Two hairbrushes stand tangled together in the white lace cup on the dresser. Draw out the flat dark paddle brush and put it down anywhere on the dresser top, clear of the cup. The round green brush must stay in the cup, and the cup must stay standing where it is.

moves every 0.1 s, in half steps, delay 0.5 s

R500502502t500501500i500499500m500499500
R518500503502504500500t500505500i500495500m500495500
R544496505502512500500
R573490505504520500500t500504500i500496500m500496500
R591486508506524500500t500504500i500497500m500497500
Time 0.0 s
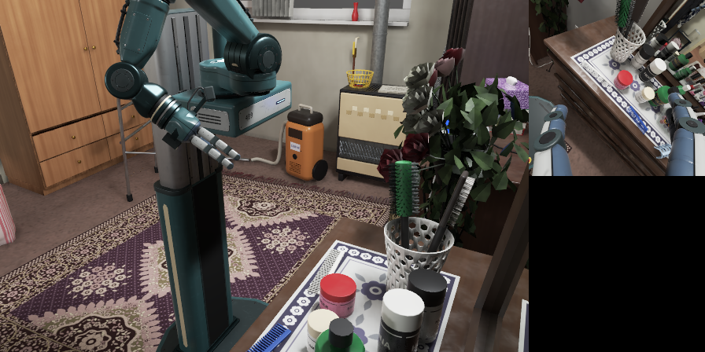C526 R483577430576564487519459411106t500437622i510562623m490562623e465495459

R601484509508524499500t500504501i500497501m500497501
R605484507508526499500t500515503i500489502m500489502e594474552
R605484507508524497500t500502500i500498500m500498500
R605482507508524497500t500511501i500491501m500491501
R604484503508522497500t500494498i500504499m500504499
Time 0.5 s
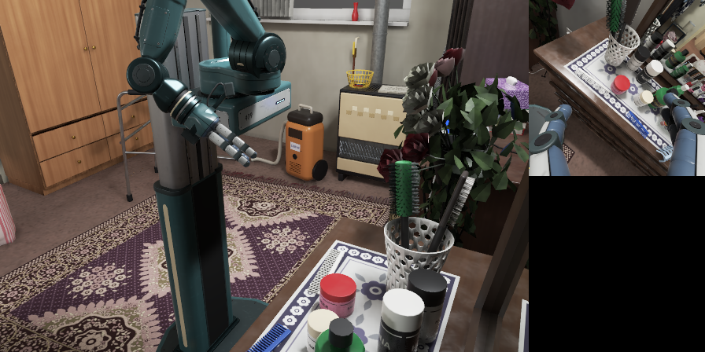C526 R494575431574564480509461408101t500442623i510557624m490557624e472492462

R604484503508522497500t500494498i500504498m500504498
R604486501506522498500i500506498m500506498
R604488499506522496500e563504566
R604490495506520496500e556512558
R604492495506520498500
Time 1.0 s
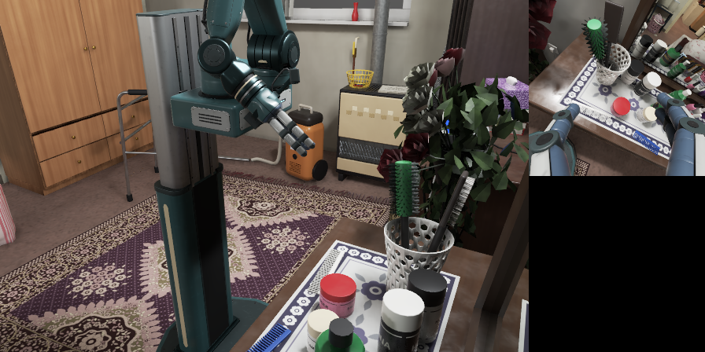C526 R522571432569566469488469406083t500452624i510549625m490549625e494486474

R603498489506520500500
R603506481506520500500
R601512477506518498500
R597516477504516498500
R581516479502514500500
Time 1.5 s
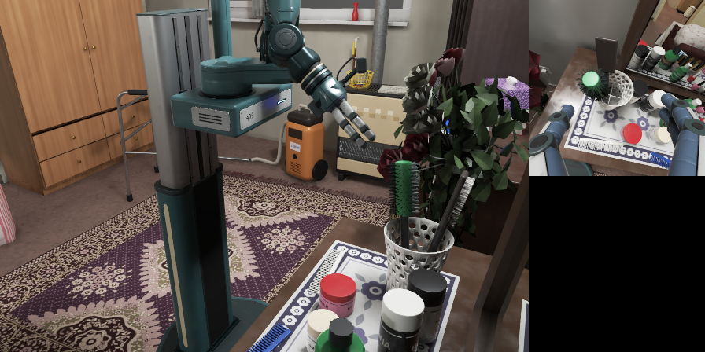C526 R551567432564566461469476408095t500445622i510555623m490555623e511486489

R563516482502512500500
R539512485500508500500
hold
R500502496
hold
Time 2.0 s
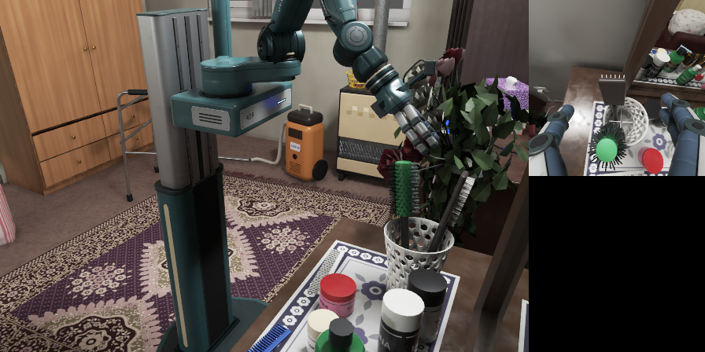C526 R578569427557569455454481413096t500444622i510555623m490555623e525490489

hold
R496504500
R498508498t500506500i500494500m500494500
R503526490
R511548481i500494500m500494500
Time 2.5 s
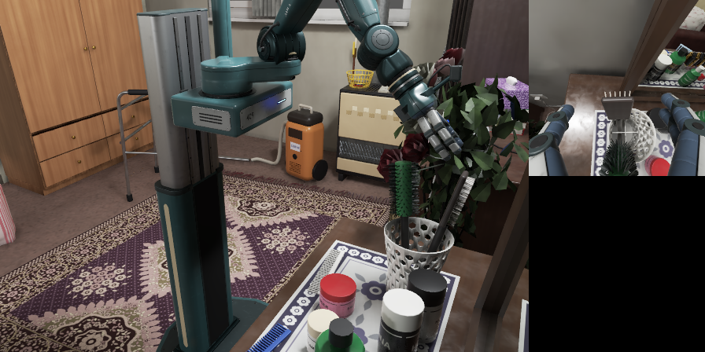C526 R585571425555569453450482415096t500444622i510555623m490555623e531494488

R513562479500502500500i500494500m500494500
R511566479t500502500i500494500m500494500
R505556484i500494500m500494500
R499542490500500500500t500503500i500494500m500494500
R496522494t500503500i500494500m500494500
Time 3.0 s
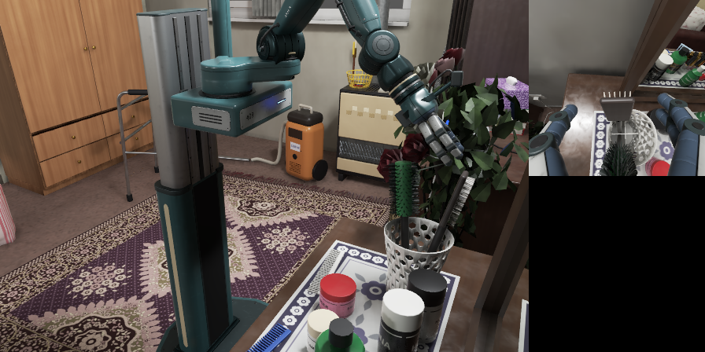C526 R586574424555569453450481415086t500449622i510550623m490550623e532496487

R496508498t500504500i500494500m500494500
Rt500504500i500494500m500494500
Rt500505500i500494500m500494500
Rt500505500i500494500m500494500
Rt500505500i500495500m500495500
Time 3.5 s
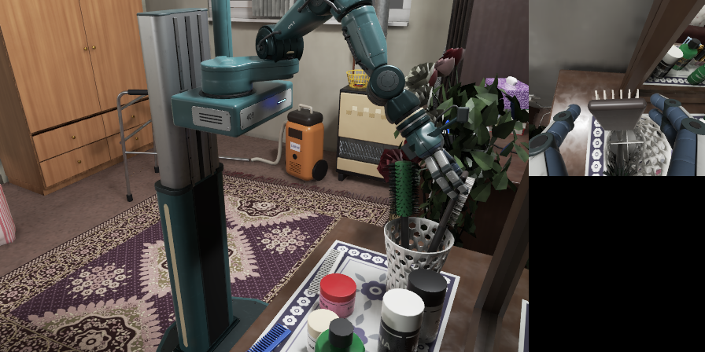C526 R589588420554570453450482415075t500452622i510542623m490542623e536508481

Rt500504500i500495500m500495500
Rt500504500i500495500m500495500
Rt500504500i500495500m500495500
Rt500505500i500495500m500495500
Rt500501500i500495500m500499500
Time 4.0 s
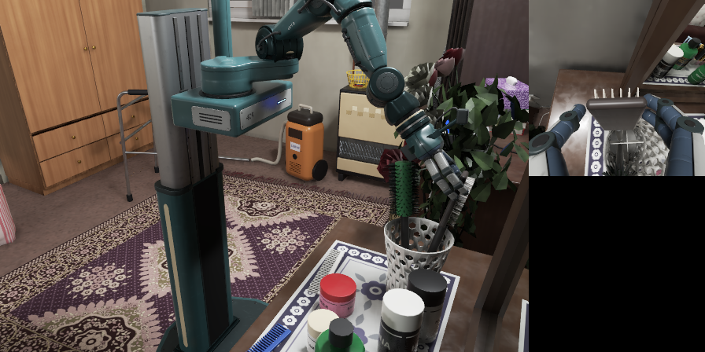C526 R589588420554570453450481416061t500459622i510534623m490534623e536509481

Rt500508500m500495500
Rt500521496i500486497m500486497
Rt500532491i500478493m500477493
Rt500533489i500475492m500475492
Rt500533489i500473491m500473491
Rm500473492
hold
R496502500
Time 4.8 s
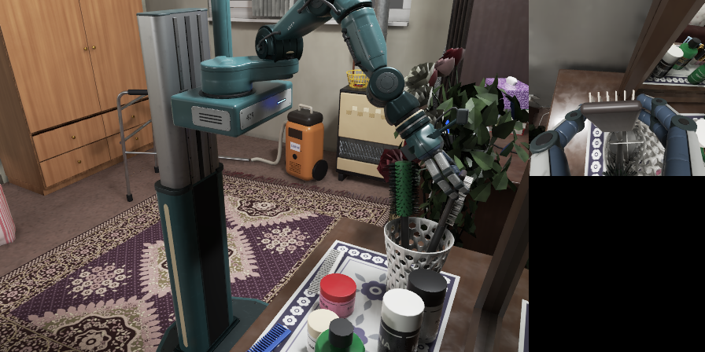C526 R589588420554570453450481416049t500465622i510528623m490528623e536509481

R494502500
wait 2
R496500498
R498482498
R498460500502500498500
R492436499502500494500
R484418497501500490500
R474408496503500484500
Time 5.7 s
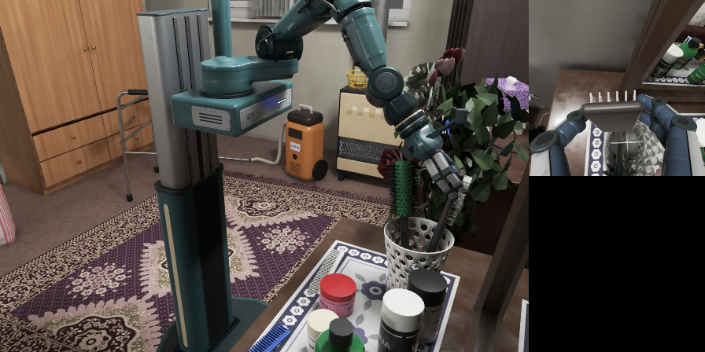C526 R588588420554569453450481416048t500466622i510528623m490528623e536509481

R468406494505500480500
R461406493505500480500
R457410491505500480500
R461420493505498480500
R470436494505498484500
